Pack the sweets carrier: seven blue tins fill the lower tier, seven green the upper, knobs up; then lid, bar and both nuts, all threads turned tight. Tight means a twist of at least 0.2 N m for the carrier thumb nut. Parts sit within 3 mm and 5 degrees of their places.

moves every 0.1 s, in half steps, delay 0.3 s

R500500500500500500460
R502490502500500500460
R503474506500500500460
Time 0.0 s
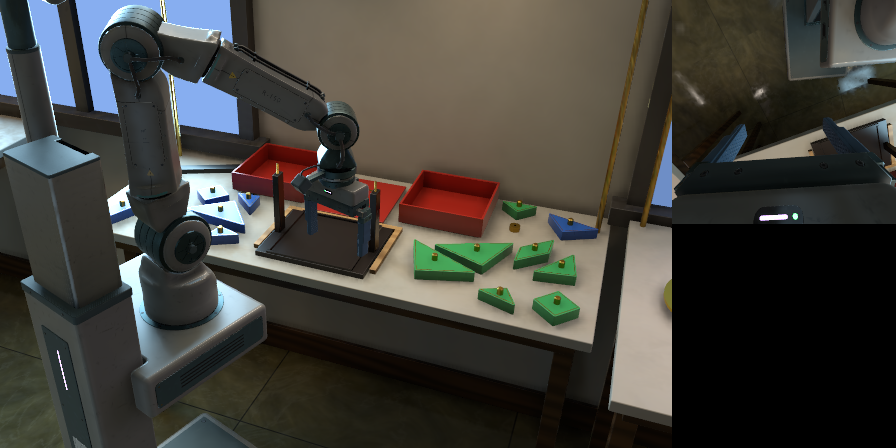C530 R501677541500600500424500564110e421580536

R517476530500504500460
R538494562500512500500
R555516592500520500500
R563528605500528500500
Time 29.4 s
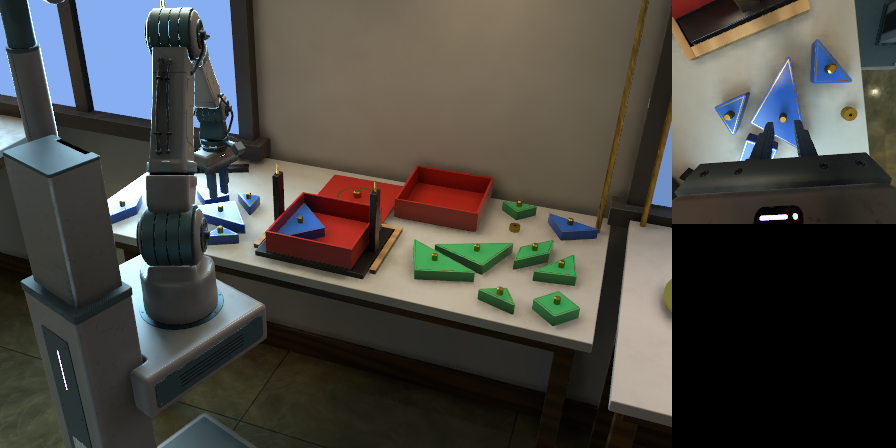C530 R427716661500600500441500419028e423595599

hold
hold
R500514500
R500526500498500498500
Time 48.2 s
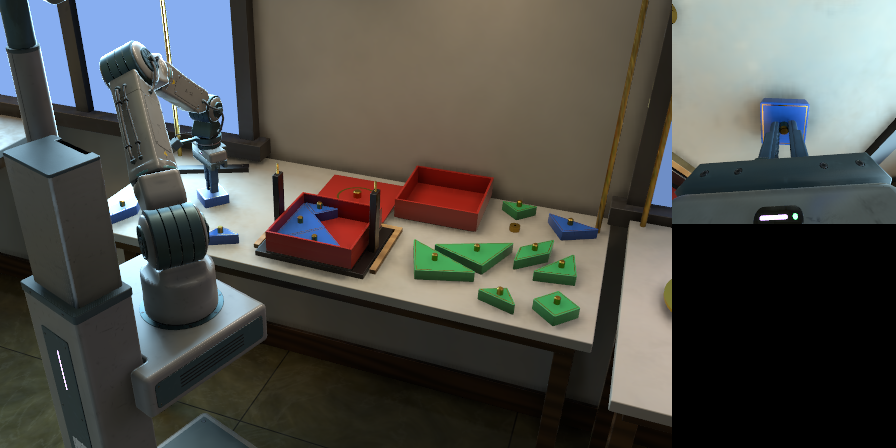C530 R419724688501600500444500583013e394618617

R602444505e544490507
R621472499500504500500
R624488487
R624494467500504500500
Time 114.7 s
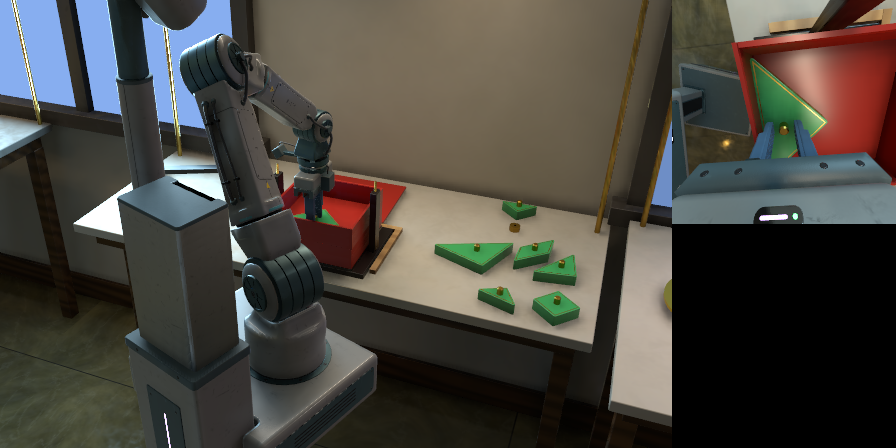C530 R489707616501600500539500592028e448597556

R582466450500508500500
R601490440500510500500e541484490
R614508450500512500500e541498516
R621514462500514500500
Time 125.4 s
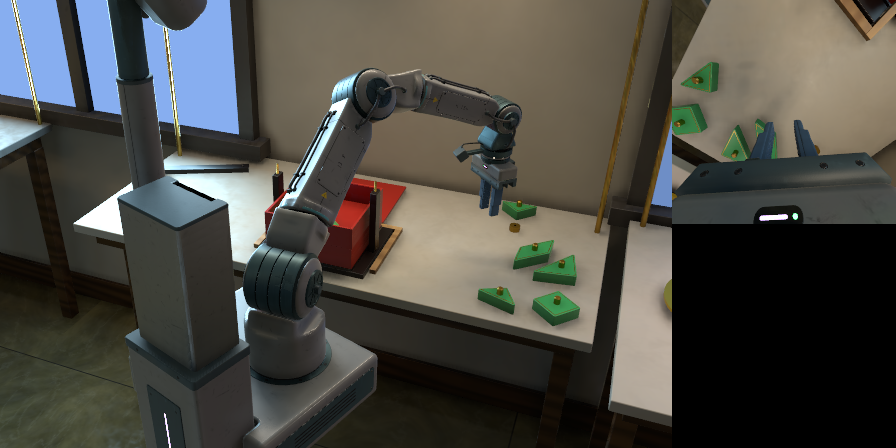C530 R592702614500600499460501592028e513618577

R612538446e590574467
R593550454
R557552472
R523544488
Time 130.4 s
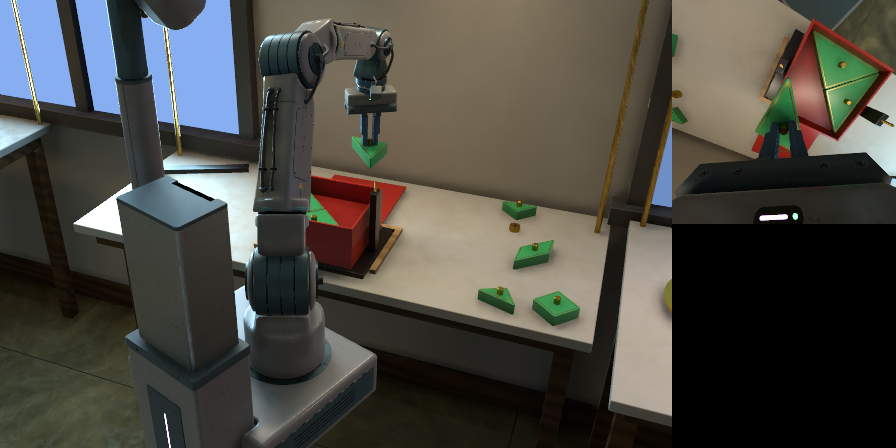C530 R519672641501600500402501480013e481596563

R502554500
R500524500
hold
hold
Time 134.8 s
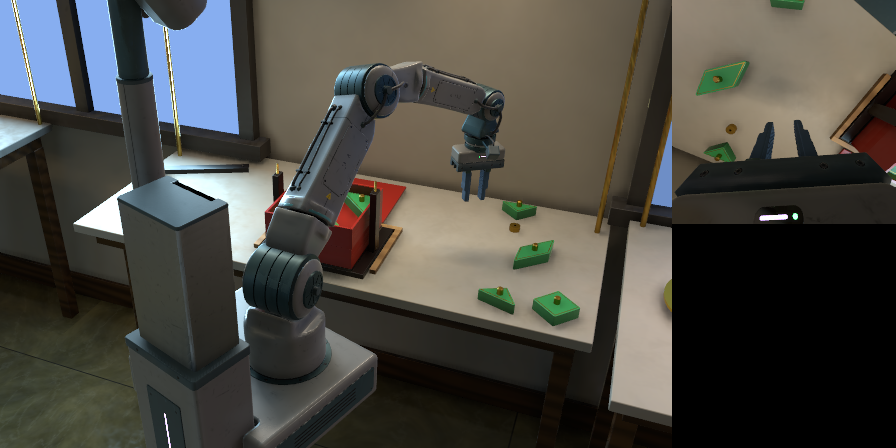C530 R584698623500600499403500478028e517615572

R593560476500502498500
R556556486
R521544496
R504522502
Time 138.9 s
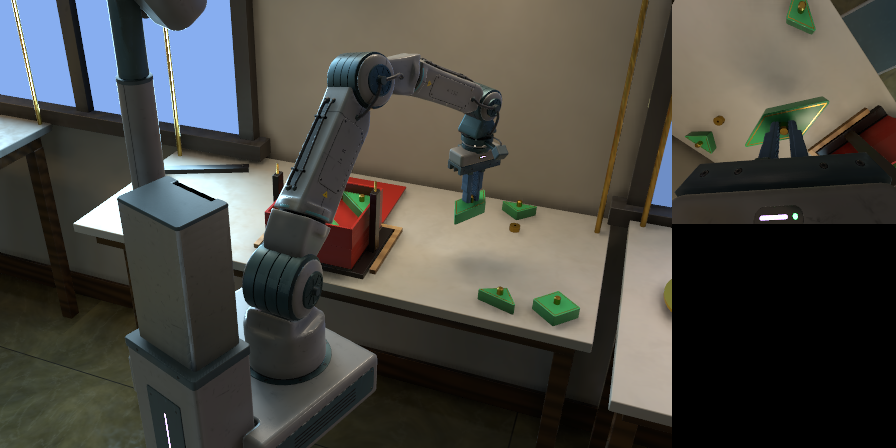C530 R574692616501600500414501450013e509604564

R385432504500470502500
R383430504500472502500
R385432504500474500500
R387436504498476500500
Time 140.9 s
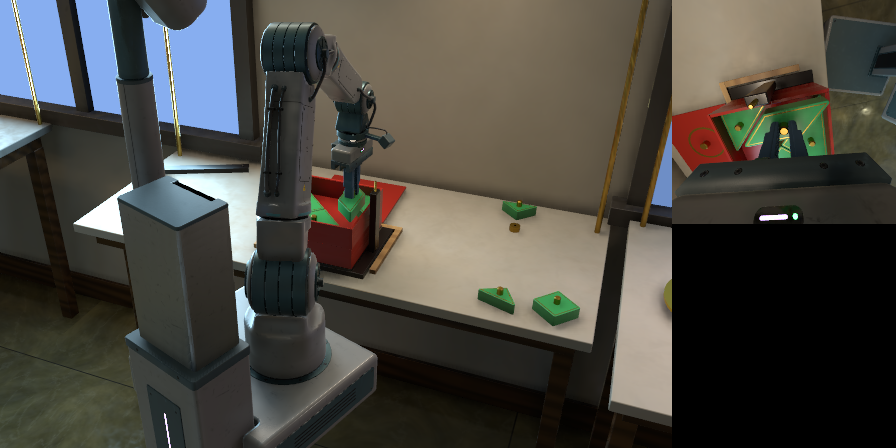C530 R510692618500600500450500413013e483588548

R500532500
R500532500
R500528500
R500526500
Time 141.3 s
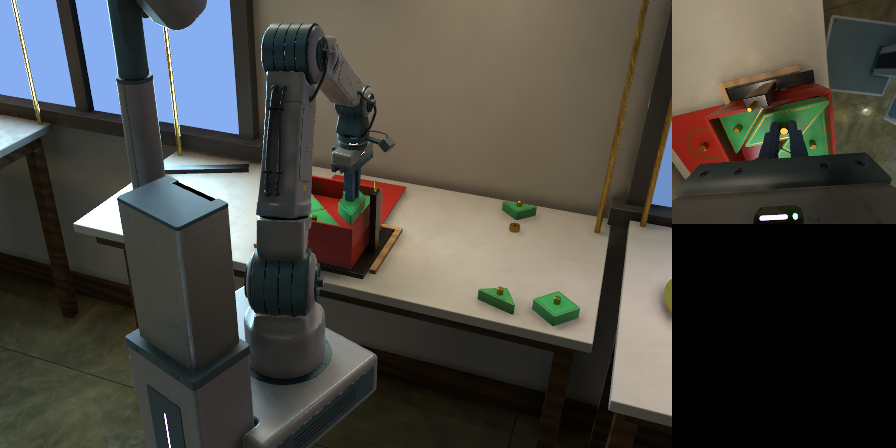C530 R510695618500600500450500413013e483589550

R500526500
R502524498
R502520498
R500514500
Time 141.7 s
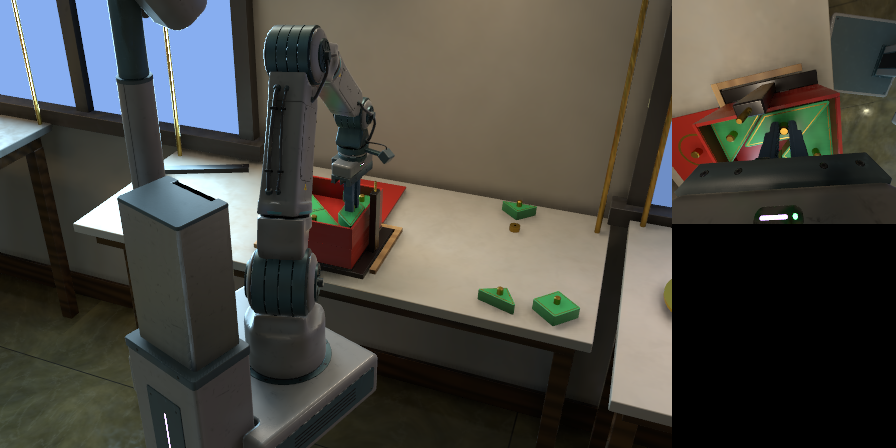C530 R510702619500600500450500413013e484590553

R500508500
R500504500
hold
hold
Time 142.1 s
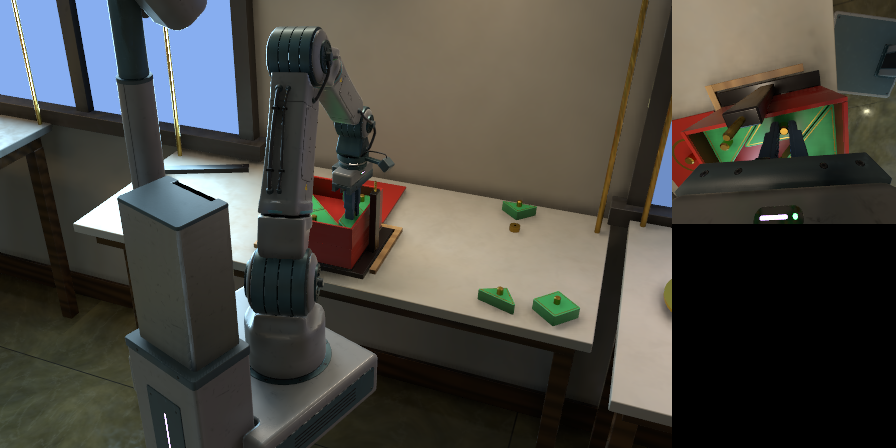C530 R511706618500600500450500413013e484592555

R500500498500500500515
hold
hold
hold
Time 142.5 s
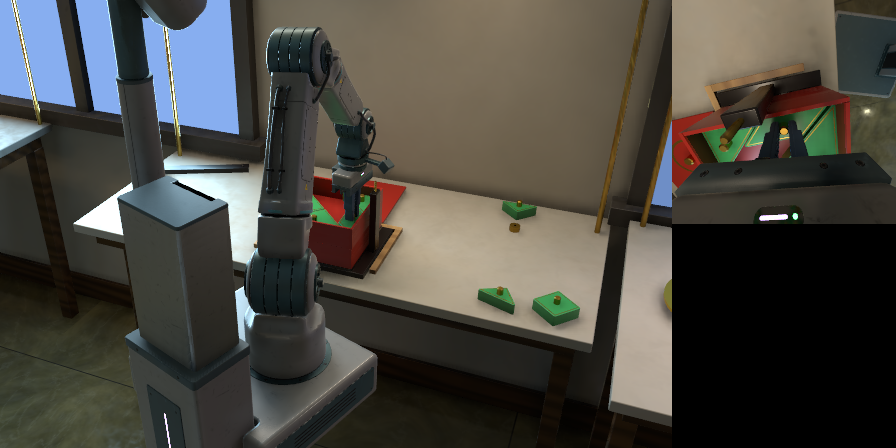C530 R511707618500600500450500413013e484592556

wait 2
R500474500
R500444498
R500406498
R502380500
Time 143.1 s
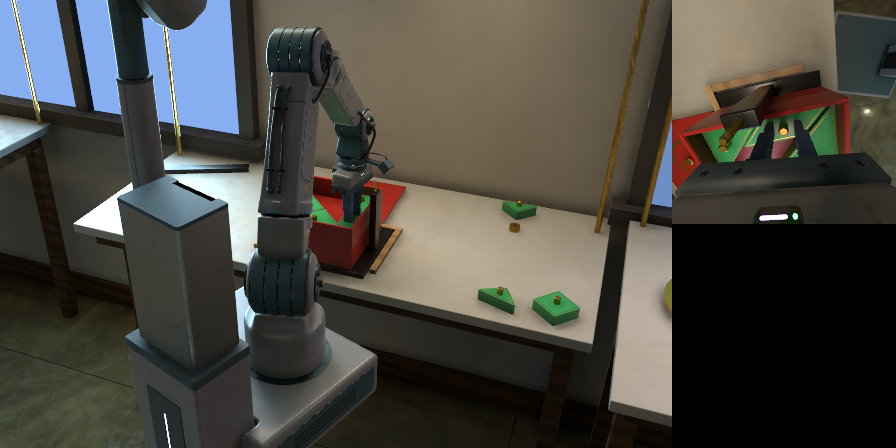C530 R511706618500600500450500413028e485592556

R504370498
R511378495500502500500
R534414481500504500500
R562456468498506500500
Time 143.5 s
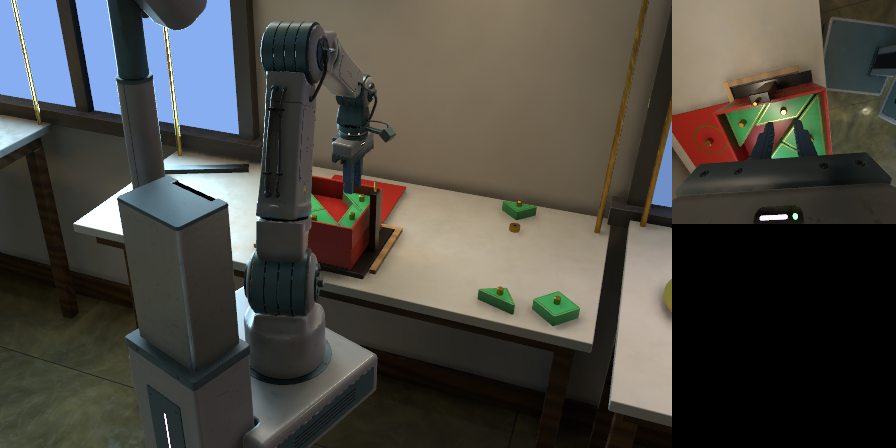C530 R511685618500600500450500413028e483587546

R591500455498510500500
R608532445500512500500e520502504
R615548440500514500500
R615552440500516500500
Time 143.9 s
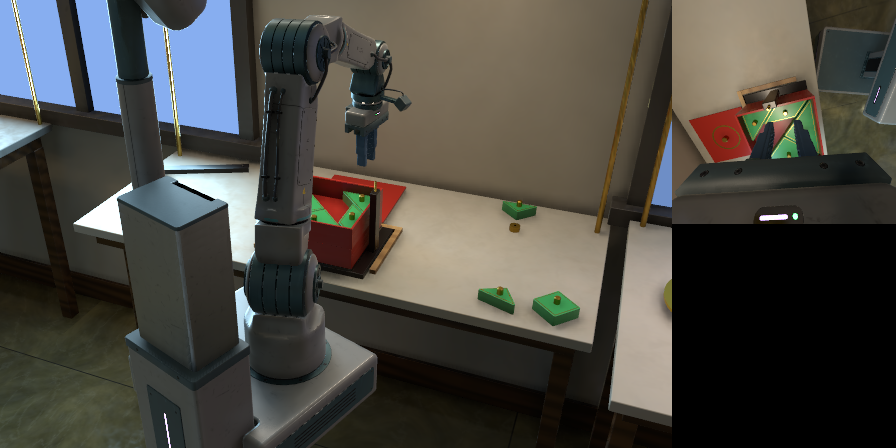C530 R520669613500600500447500415028e484584537

R615552440500516500500
R615550440500516500500
R615550442500518500500
R615550442500520498500
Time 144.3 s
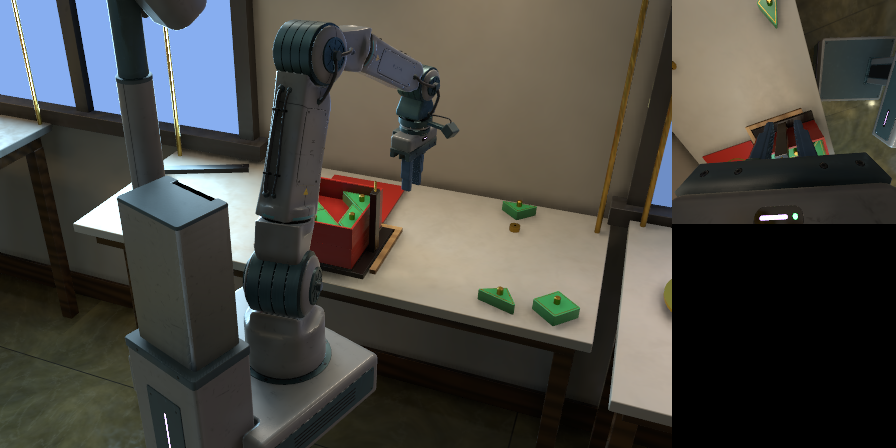C530 R545680600500600500438500422028e490585539

R615550440500518498500
R615550440500518498500e567538529
R615550442500518498500e573544528
R613550442500516500500e580548521
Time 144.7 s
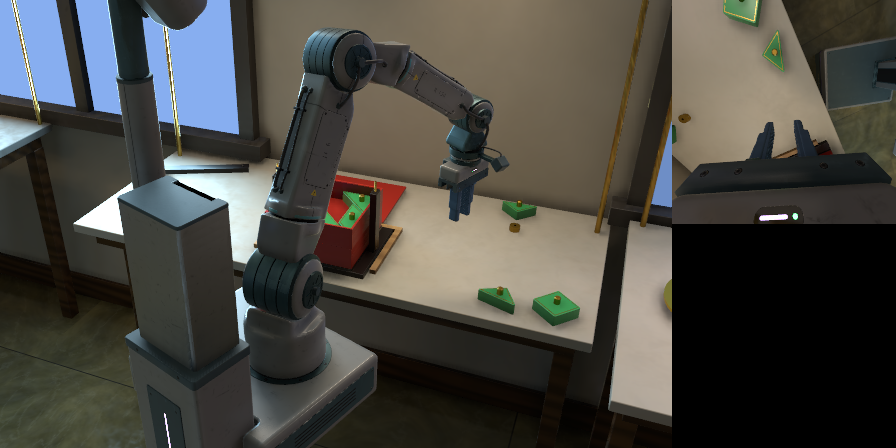C530 R569691587500600500428500431028e501590545

R615550440500514500500
R613550442500514498500
R604550447500512498500
R589550455500508498500
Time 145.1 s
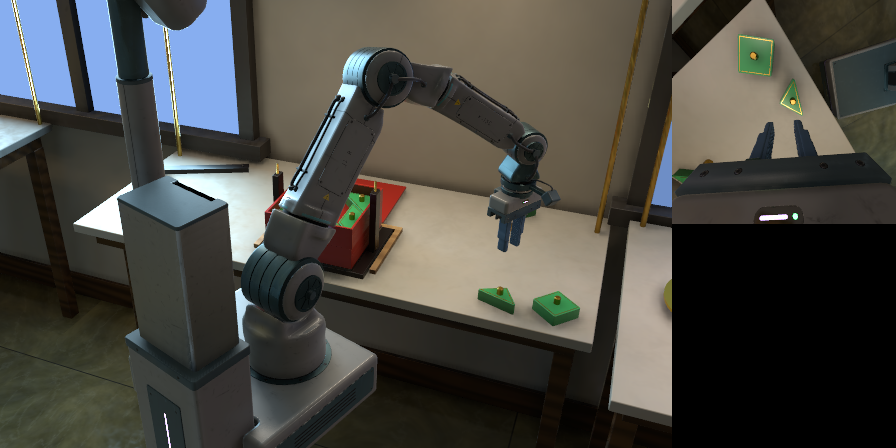C530 R594702573499600500420499440028e518599550

R557548472
R525538489500502498500
R506520499
hold
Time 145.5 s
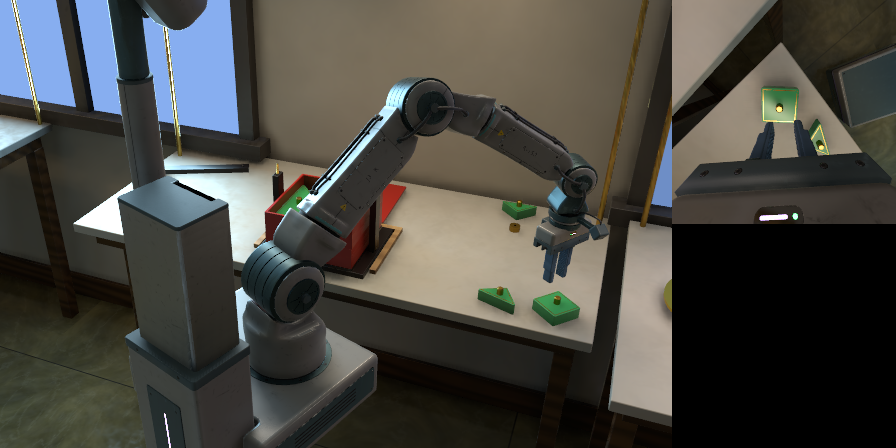C530 R615713562500600499415500447028e536612550

R498500500500500500500
hold
R500502500
R500512500
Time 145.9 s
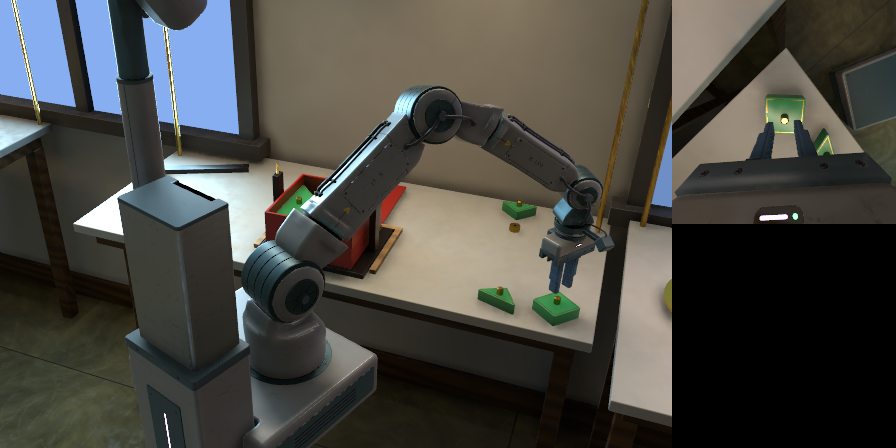C530 R617717561501600500415500447028e540616550

R500526500
R500532500
R500532500e507516511
R498526500
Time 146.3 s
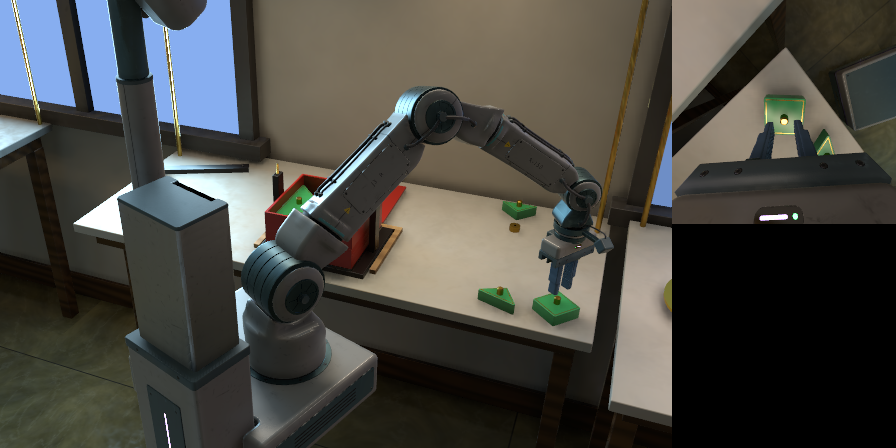C530 R617718561500600500415500447028e540616550

R500516500
R500506500
hold
hold
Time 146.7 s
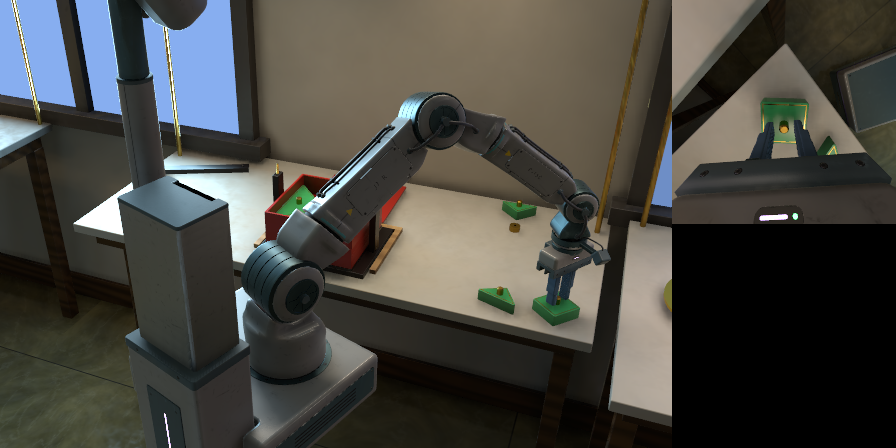C530 R617725561500600499415500447028e542619552

hold
R500500500500500500472
hold
hold
hold
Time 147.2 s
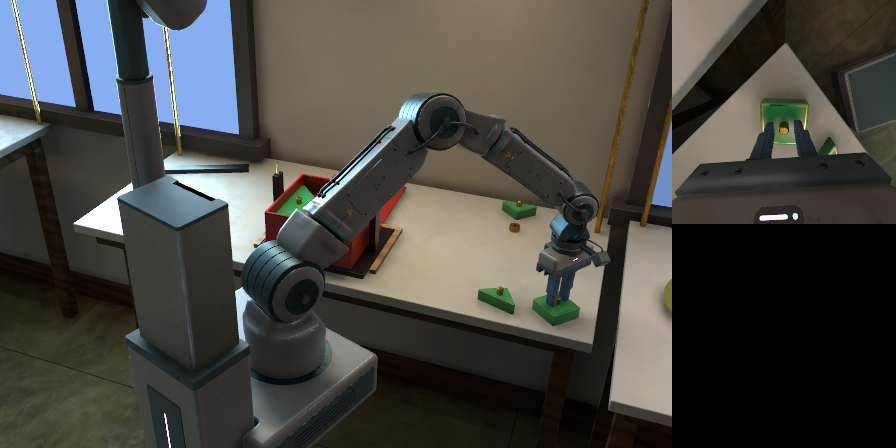C530 R617725561500600499415500447028e542619552

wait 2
R498474502
R493448509
R476428538
R454426570
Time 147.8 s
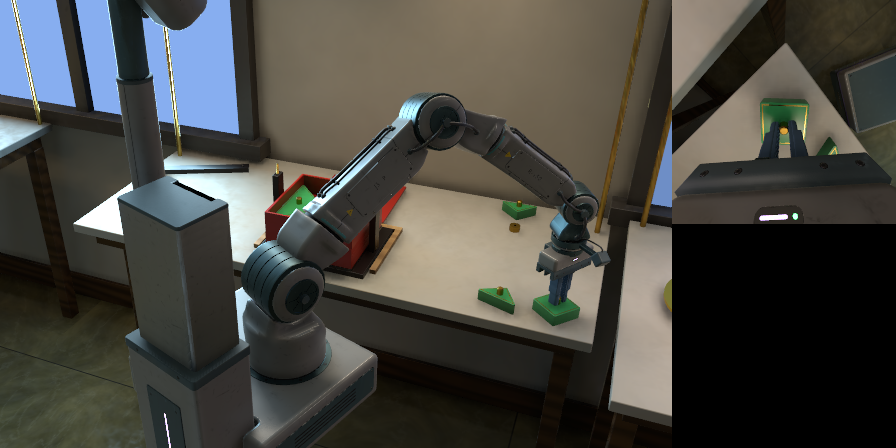C530 R617725561500600499415500447013e542619552

R436434594
R429450605e438476538
R426464611e441486542
R426472613500502500500
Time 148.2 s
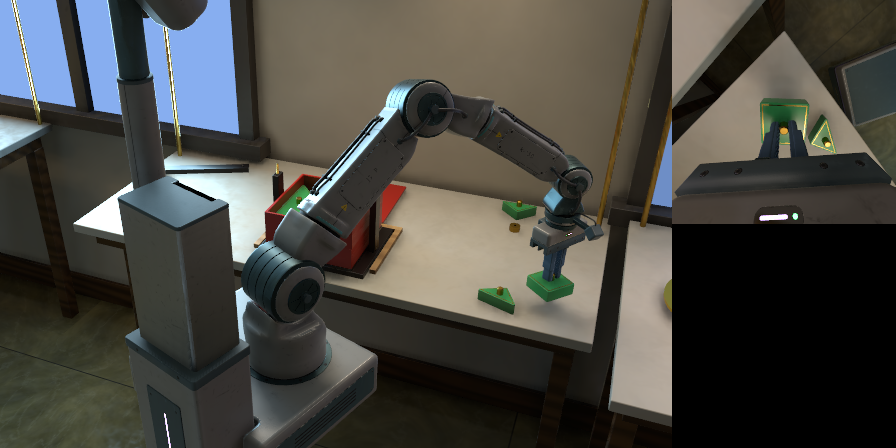C530 R612712569501600500415500447013e535612553

R424472611
R424474611
R420474610
R416474608500502502500e454506537
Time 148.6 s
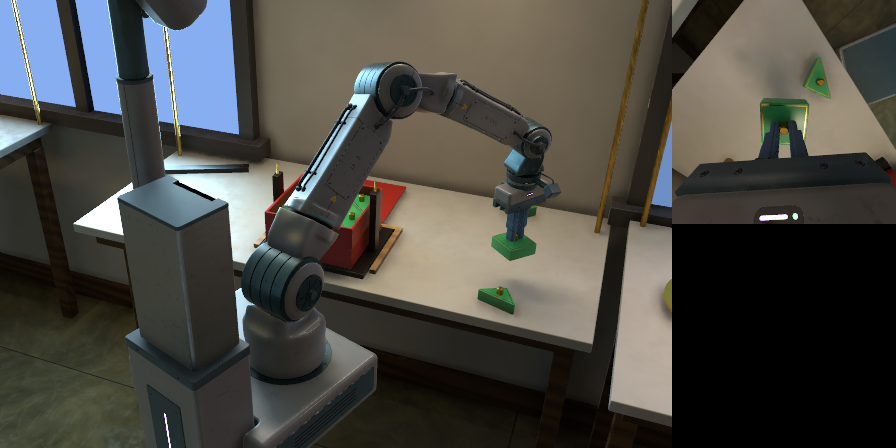C530 R596703593501600499415500448013e522608561

R411474601e450506535
R406474595e449504529
R396472586
R389470577
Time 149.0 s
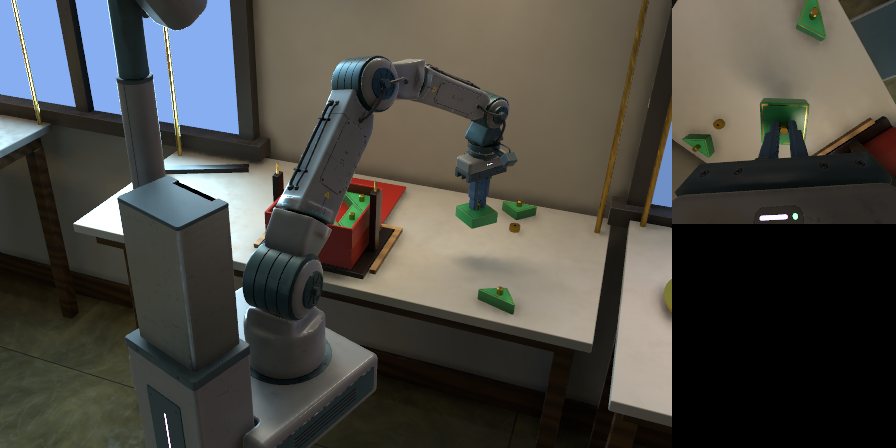C530 R579697617501600500414500448013e512608568

R383472562502502500500
R376472547
R369474526
R366476510e426470478
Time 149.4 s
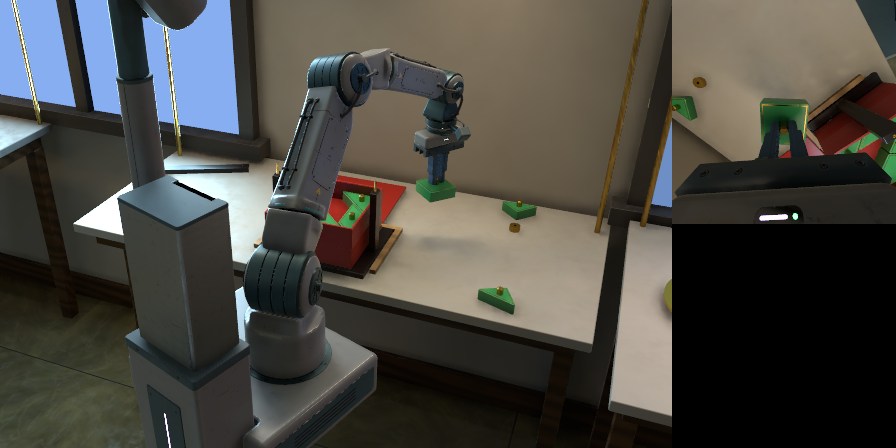C530 R557691637500600499414500449013e500608574

R363480500
R366490496
R380506493
R400522493498502500500
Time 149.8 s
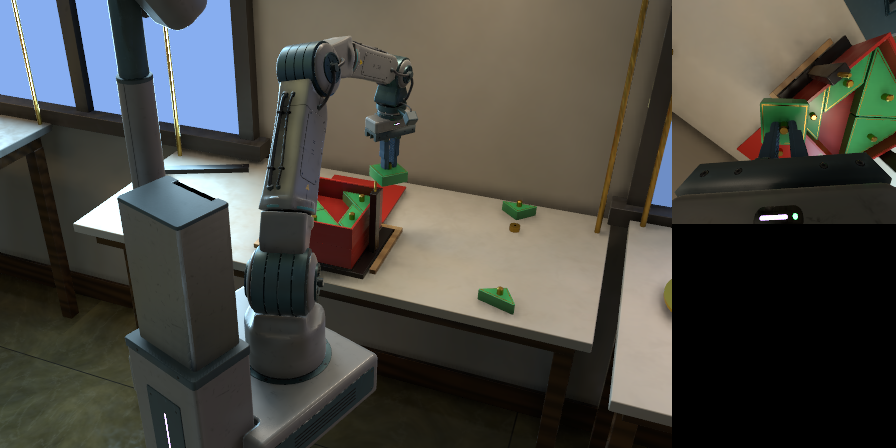C530 R529686644501600501414501449013e486602571

R438534495
R474538499500500502500
R496524500
hold
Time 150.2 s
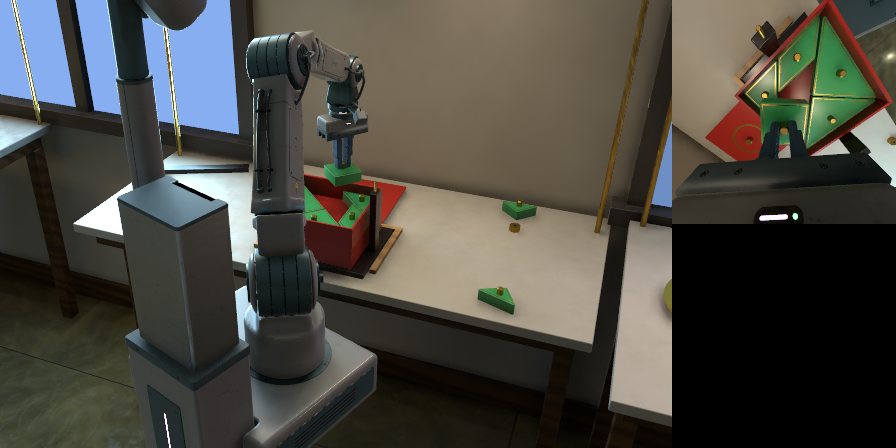C530 R503687643501600500413501450013e474598565

hold
hold
R502506500
R502512500500500498500
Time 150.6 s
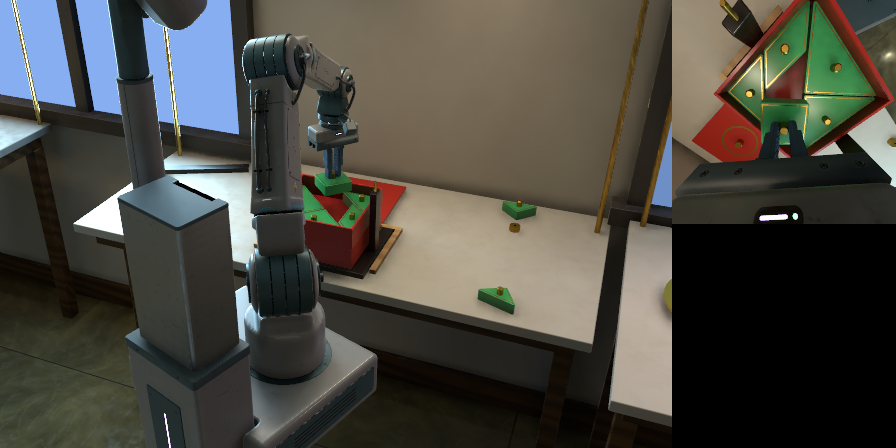C530 R500692643500600500413500450013e473599566

R502524500
R500532498
R500532500
R500528500
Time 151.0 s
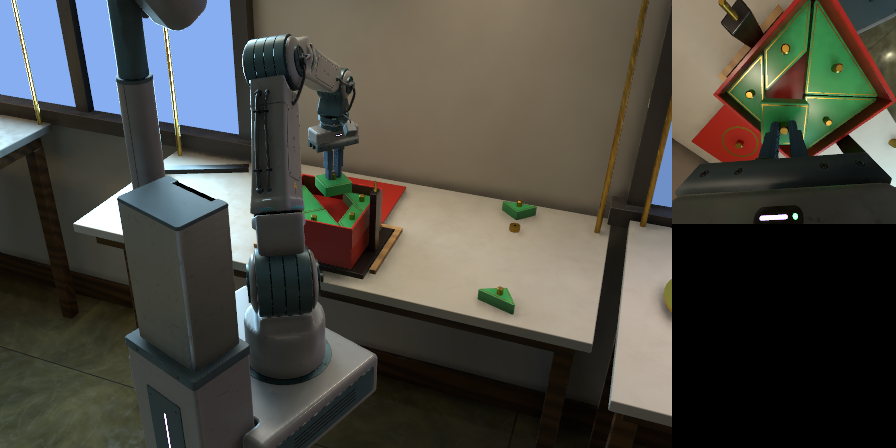C530 R500693643500600500413500450013e473599567

R500528500
R500526500
R500522500
R500520498
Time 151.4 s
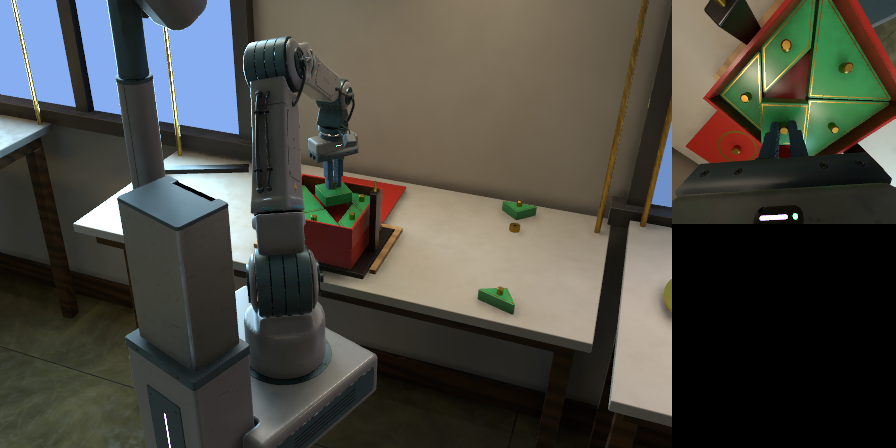C530 R500700643501600500413501450013e473601569

R500516500
R500510500
hold
hold
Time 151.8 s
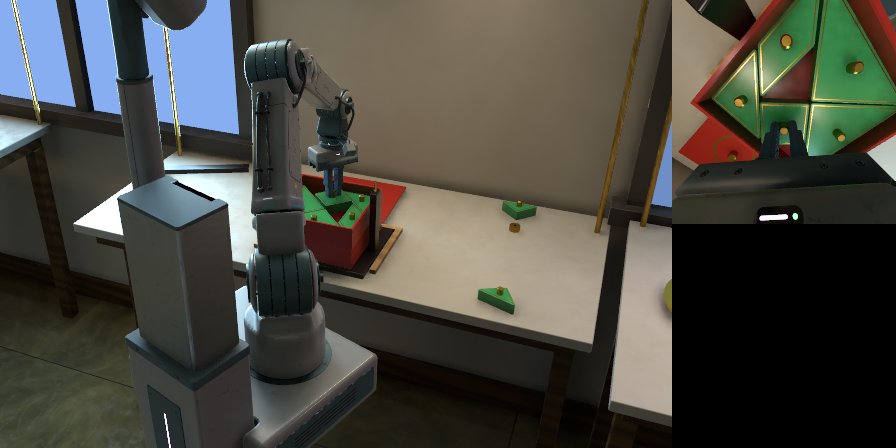C530 R500706643501600500413501450013e473603571

R500502500500500500515
hold
hold
hold
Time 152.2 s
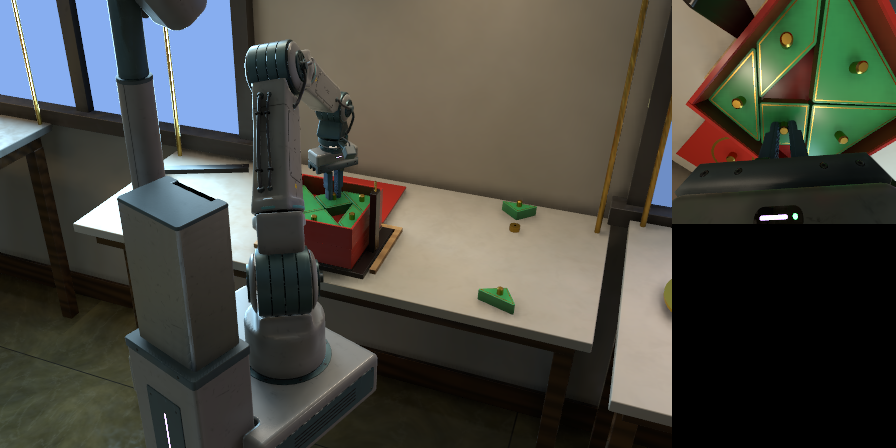C530 R500707643501600500413501450013e473603572

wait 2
R502476498e493494493
R508454497500502500500
R535442492500510500500
R570446485500520500500
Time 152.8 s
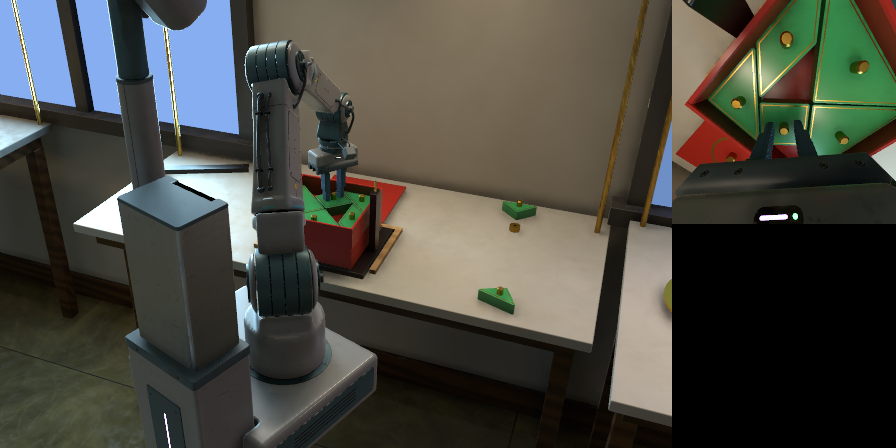C530 R500707643501600500413501450028e473603572

R603464479500528500500
R620488472500534500500
R625506463500540500500
R622512453500544500500e541508508
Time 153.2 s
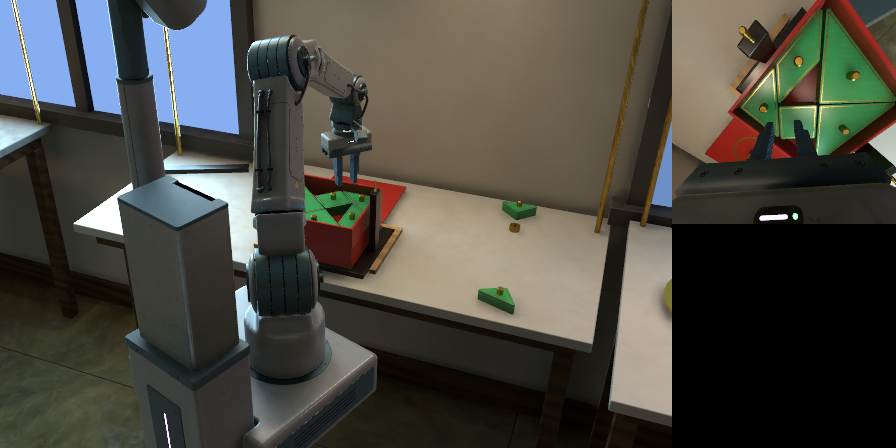C530 R510695641501600501409501459028e475600568

R615514438500548500500e536506502
R606516427500548500500e537500496
R600514414500550500500e535496490
R594514407500552500500
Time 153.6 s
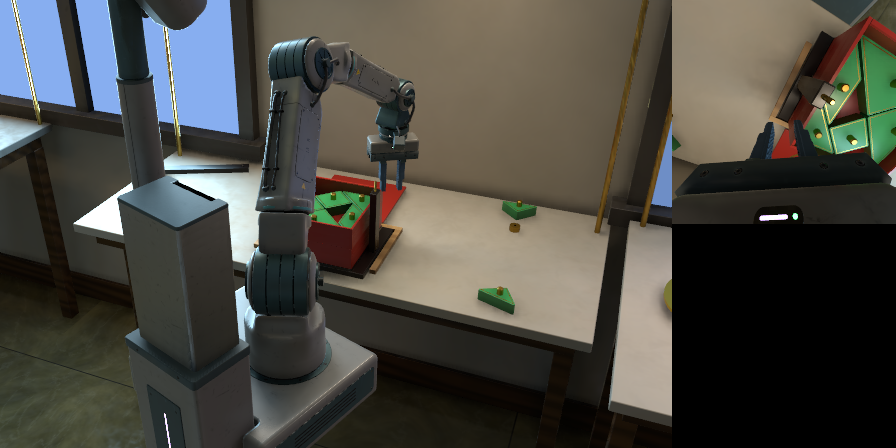C530 R537696631501600500401501489028e485601569

R587514403500552500500
R583514400500550500500
R579514398500548500500
R577518396500546500500e537506492
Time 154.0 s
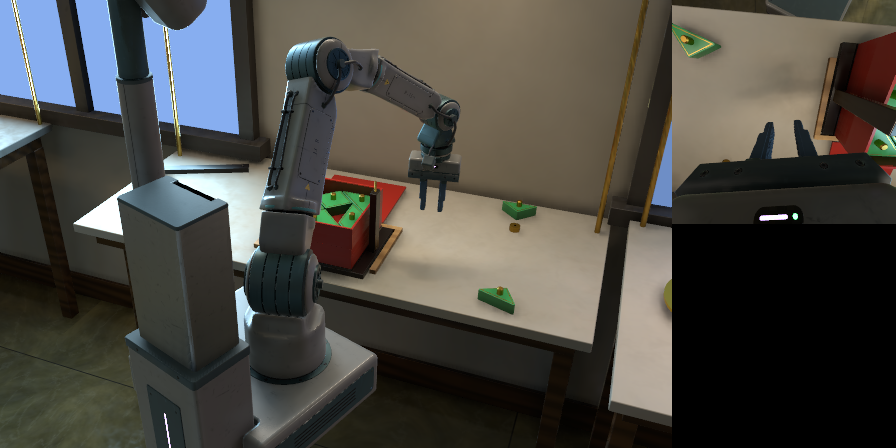C530 R558700612500600500404500527028e493600567

R578522394498542500500
R575528397498538500500
R568540409500532498500
R556550425500524498500
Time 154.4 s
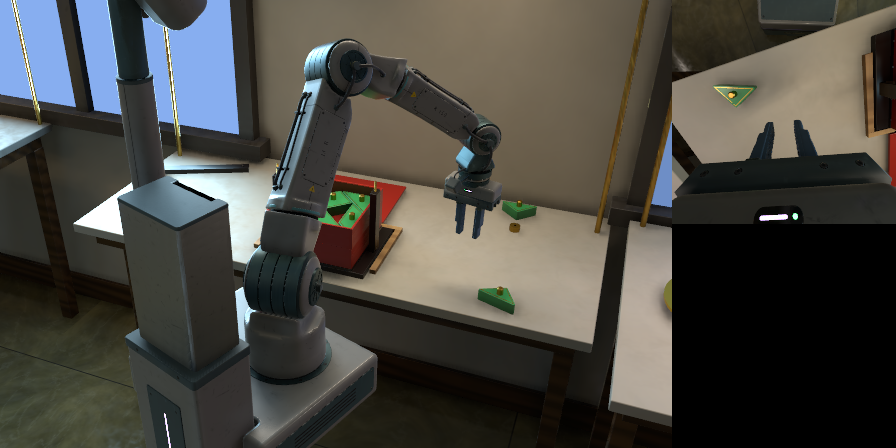C530 R575703589500600500420500560028e501600563

R533550455500514500500
R514542481500506500500
R502524496
hold
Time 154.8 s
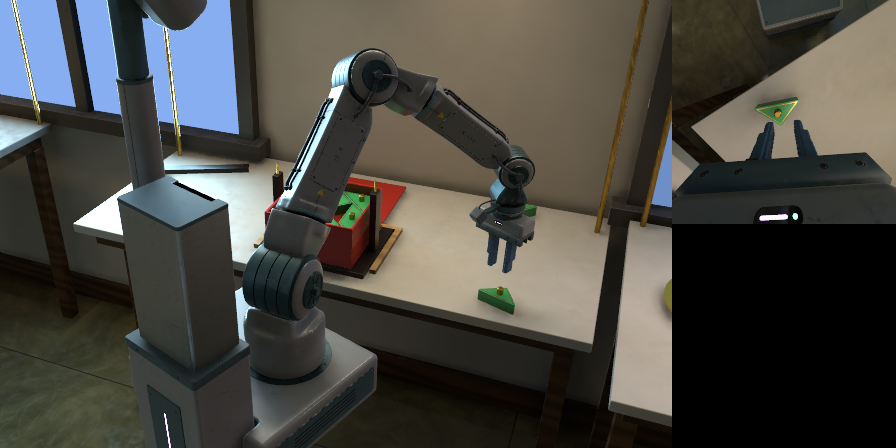C530 R588712571501600500434500576028e513604562

hold
hold
R500512500
R500526498498500500500
R500534498
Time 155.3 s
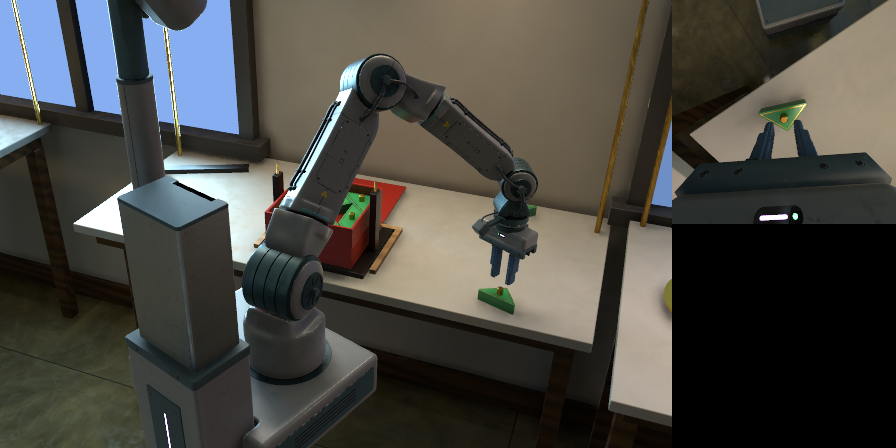C530 R589717569501600500435500576028e517607563

R498534500e508518515
R498526500
R500516500
R500506500
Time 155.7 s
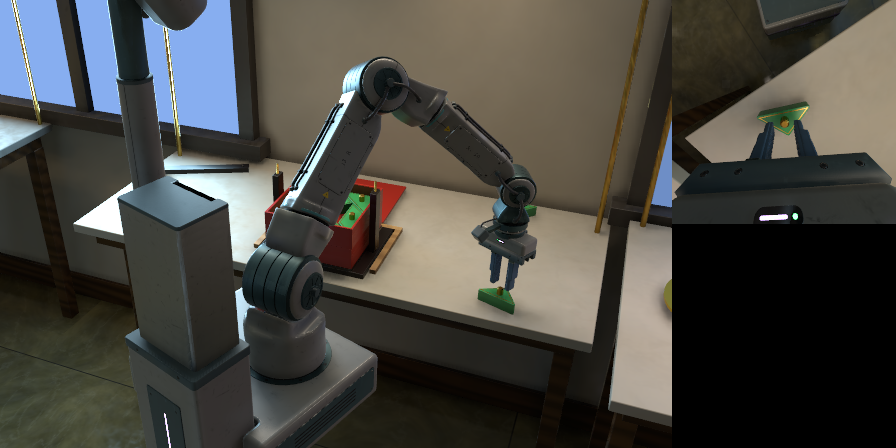C530 R589721569501600499435501576028e518609565

hold
hold
R500500500500500500472
hold
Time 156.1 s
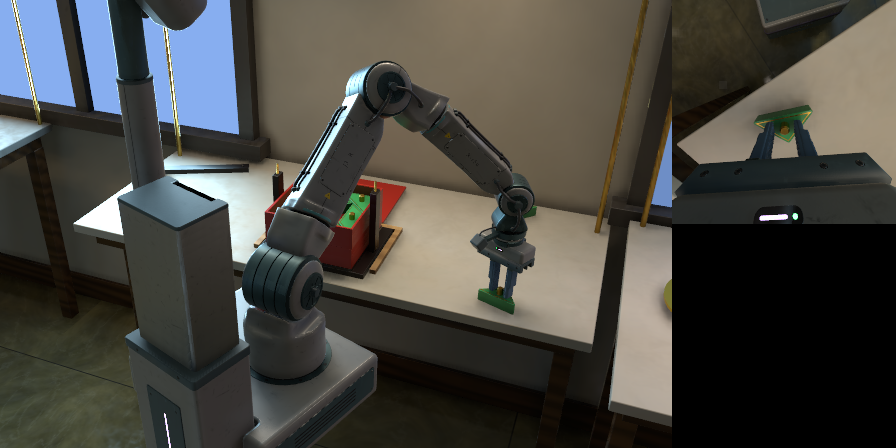C530 R589725569501600499435501576028e519611566

hold
hold
hold
hold
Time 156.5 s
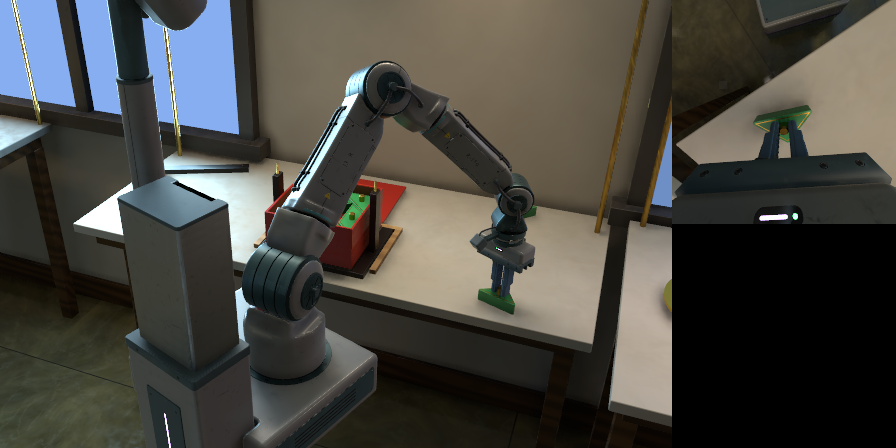C530 R588725569501600499435501576013e519611566

R498480504
R492460515
R479448546
R464448579
R451450603
R444454611500494500500e441496526
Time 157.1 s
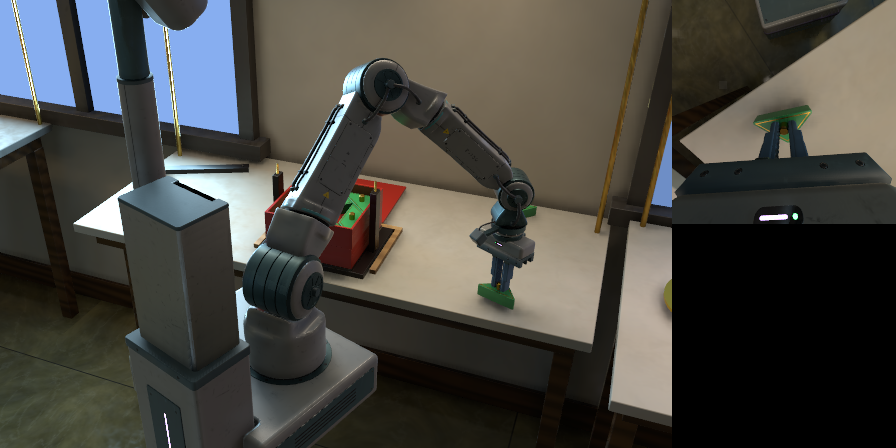C530 R588721571501600499435501576013e517609566

R440458606500464500500e450494517
R438462596500432500500e464488502
R441466578500414500500e475484491
R445472565500408500500e483482486
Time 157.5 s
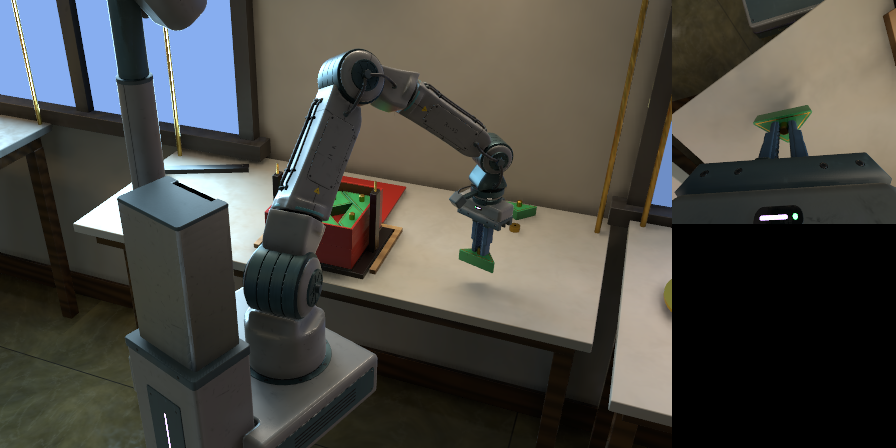C530 R579710591501600499434501575013e505607570

R446474553500406502500e488482485
R447476547502406502500e490484483
R449476543502406500500
R450478539500406500500
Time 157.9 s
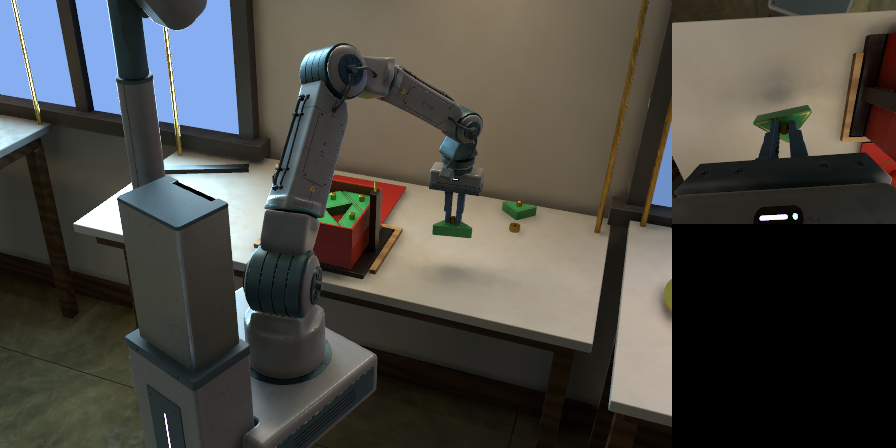C530 R566703609501600499403502525013e499603569

R450478537500406500500
R450480537500406500500
R448478535500406500500
R446478533500406500500e491492493
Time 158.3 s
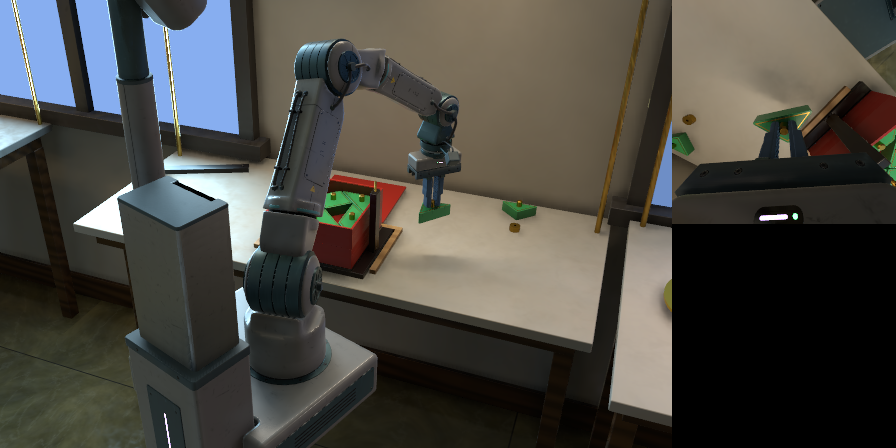C530 R555698619501600500410501456013e497600565

R446478533500408500500
R444478532500408502500
R442478532500406502500
R440476532502406500500
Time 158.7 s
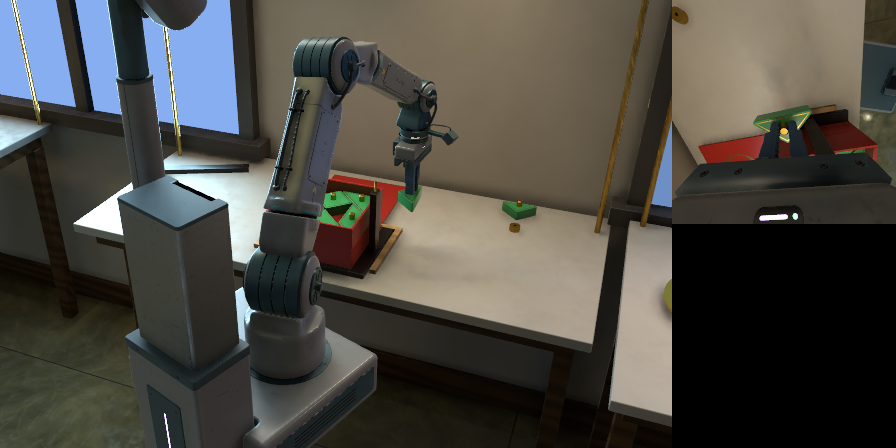C530 R544693627501600500461501408013e495598562

R434474535502406500500
R428472537500406500500e487500505
R415470543500410500500e481502510
R402470550500422500500
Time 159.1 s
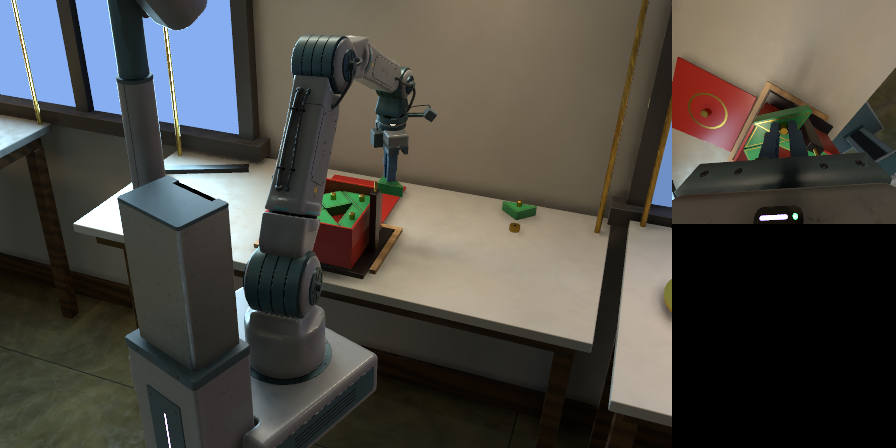C530 R531689634500600501530500405013e495597561

R392476555500452500500
R389492557
R406522548
R432550533
